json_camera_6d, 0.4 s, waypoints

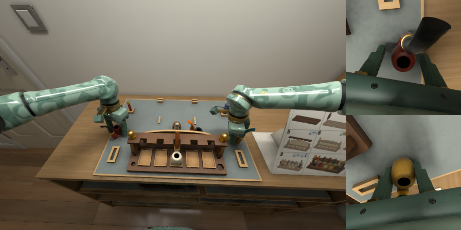R 257 95 553, 17 70 69, 25 -71 66, 37. L -250 68 577, -6 79 61, -94 -25 23, 64. Base. Camera 506, 0 -68 -73
{"right": {"position": [0.257, 0.095, 0.553], "rotation": [-0.952, -0.064, 0.298, 0.254, -0.708, 0.659], "gripper": 0.037}, "left": {"position": [-0.250, 0.068, 0.577], "rotation": [-0.332, 0.561, -0.758, -0.941, -0.246, 0.230], "gripper": 0.064}, "base": [0.000, 0.000, 0.000]}

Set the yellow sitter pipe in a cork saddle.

{"right": {"position": [0.257, 0.078, 0.535], "rotation": [-0.950, -0.071, 0.303, 0.262, -0.707, 0.656], "gripper": 0.027}, "left": {"position": [-0.250, 0.068, 0.577], "rotation": [-0.332, 0.561, -0.758, -0.941, -0.247, 0.230], "gripper": 0.064}, "base": [0.000, 0.001, 0.000]}
